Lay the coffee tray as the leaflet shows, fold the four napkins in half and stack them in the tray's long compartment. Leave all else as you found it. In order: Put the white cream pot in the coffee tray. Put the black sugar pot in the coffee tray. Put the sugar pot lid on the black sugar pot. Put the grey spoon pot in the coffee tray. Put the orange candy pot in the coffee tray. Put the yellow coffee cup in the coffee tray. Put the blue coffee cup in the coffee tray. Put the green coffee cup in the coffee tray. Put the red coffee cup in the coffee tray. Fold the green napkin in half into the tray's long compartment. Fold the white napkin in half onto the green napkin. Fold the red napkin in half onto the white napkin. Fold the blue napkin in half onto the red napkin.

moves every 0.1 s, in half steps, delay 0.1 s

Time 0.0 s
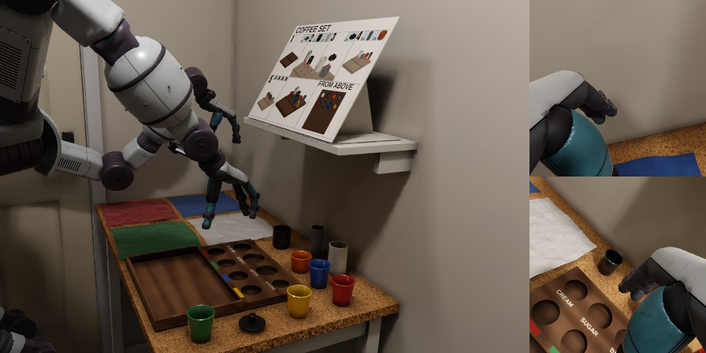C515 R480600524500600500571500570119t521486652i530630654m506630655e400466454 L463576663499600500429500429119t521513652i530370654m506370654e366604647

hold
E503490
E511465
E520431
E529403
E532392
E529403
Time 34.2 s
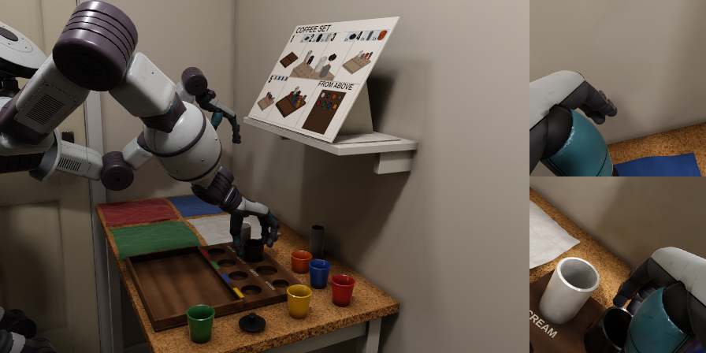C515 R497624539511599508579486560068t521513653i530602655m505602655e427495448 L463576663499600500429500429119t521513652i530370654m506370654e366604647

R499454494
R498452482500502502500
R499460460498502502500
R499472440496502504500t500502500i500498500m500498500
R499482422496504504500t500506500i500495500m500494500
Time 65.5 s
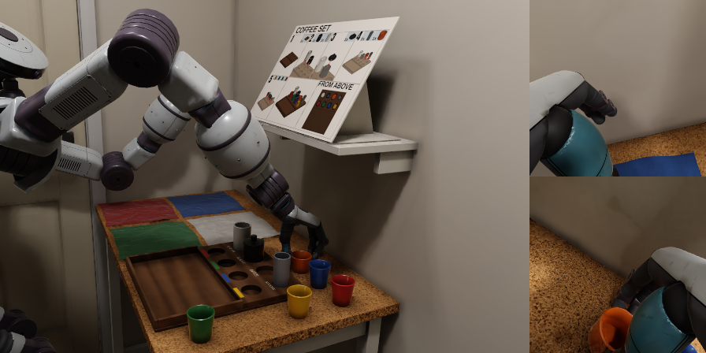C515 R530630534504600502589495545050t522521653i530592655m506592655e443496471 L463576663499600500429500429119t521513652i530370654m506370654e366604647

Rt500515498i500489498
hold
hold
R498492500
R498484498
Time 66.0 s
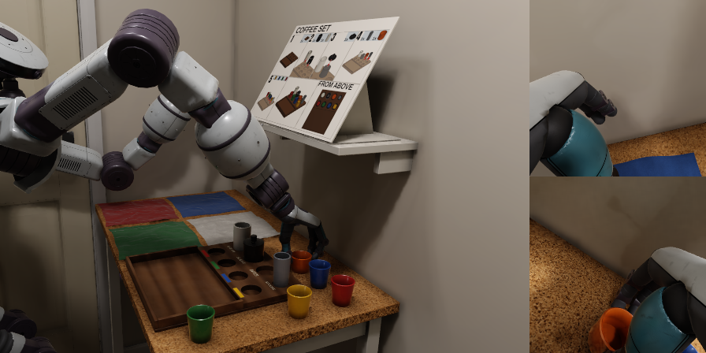C515 R530629534504600502589495545050t521520653i530591655m505591654e443496471 L463576663499600500429500429119t521513652i530370654m506370654e366604647

R496472498
R494464497
R485460494
R474466485
R459478479
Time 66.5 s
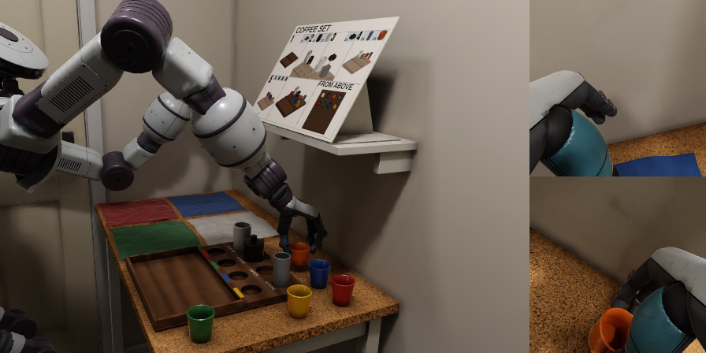C515 R527621533505600503589495545050t521520653i530591655m505591654e438488471 L463576663499600500429500429119t521513652i530370654m506370654e366604647

R446492470e466490448
R439500465e464498438
R439498465e463498440
R444498470e464496450
R451500476e467496460
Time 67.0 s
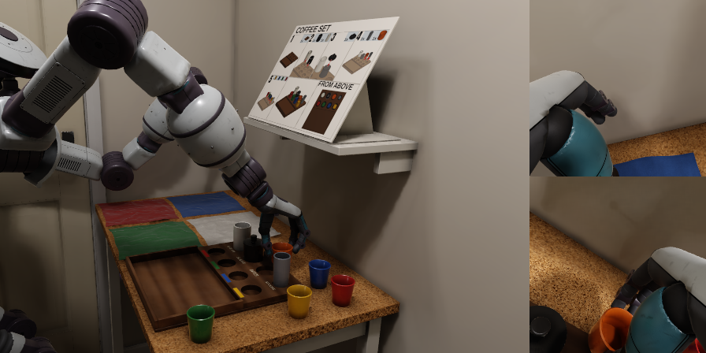C515 R513620525505600503589494545050t521520653i530591655m505591654e428488456 L463576663499600500429500429119t521513652i530370654m506370654e366604647

R461504478e476500469
R470508483e483504476
R480512488e494508483
R489516493e501510490
R498508498e502506496
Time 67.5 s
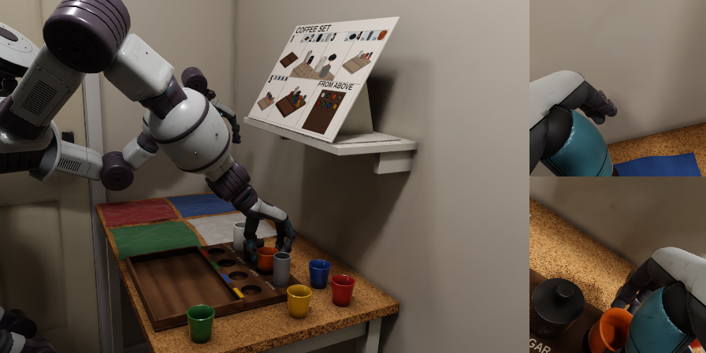C515 R506622521504600503589495545050t521520653i530591655m505591654e425490449 L463576663499600500429500429119t521513652i530370654m506370654e366604647

Re502502500
hold
hold
hold
R500504500
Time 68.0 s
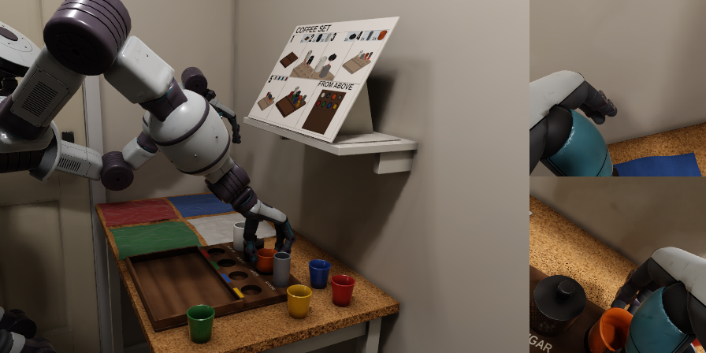C515 R506623521504600502589495545050t521520653i530591655m505591654e425490449 L463576663499600500429500429119t521513652i530370654m506370654e366604647

R500508500
R498512500e503512494
R500512500e505514493
R500512500e505514493
R500512500e505514493
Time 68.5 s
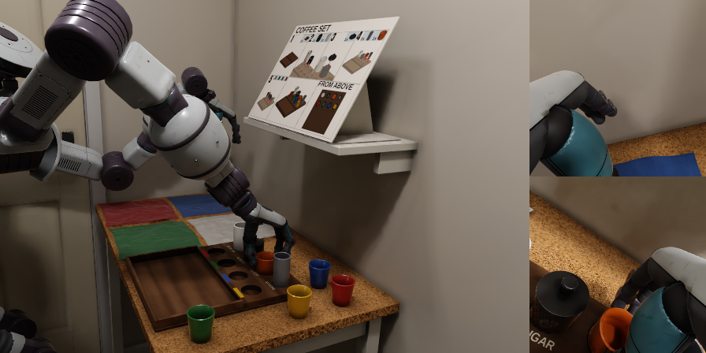C515 R506626521504600502589495545050t521520653i530591655m505591654e426493447 L463576663499600500429500429119t521513652i530370654m506370654e366604647

R498512500e505514493
R498510500e503512494
Re502506496
R500502500
hold
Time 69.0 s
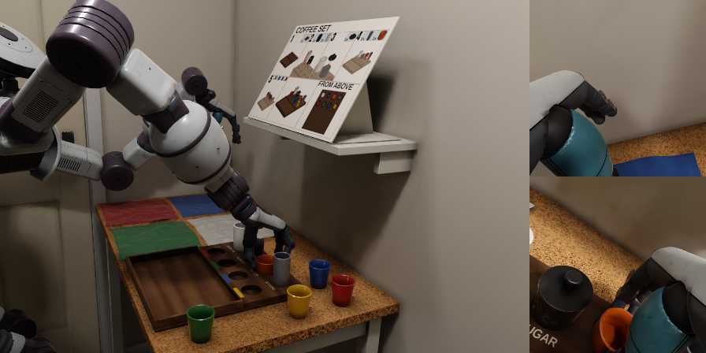C515 R506628521504600502589495545050t521520653i530591655m505591654e427495446 L463576663499600500429500429119t521513652i530370654m506370654e366604647

hold
Rt501512499i499493499m501495499
Rt500504500i500498500m500498500
Rt500499500i500501500m500501500
hold
Ri500501500m500501500
Rt500499500i500501500m500501500
Rt500497500i500503500m500503500
Rt500494500i500508500m500509500
Rt500493500i500510500m500510500
